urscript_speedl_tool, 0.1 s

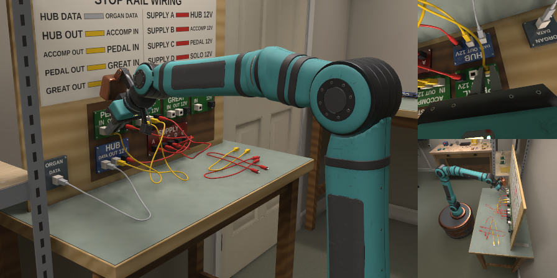R -263 335 1289, -58 68 45, -62 -1 -79, 12. Base. Camera 1374, 0 27 96, 100 -1 0

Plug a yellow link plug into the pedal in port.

speedl(in_tool([0.000, 0.007, 0.000, 0.00, 0.03, 0.01]), a=5)
rq_move(186)
set_base([0.000, 0.000, 0.00])
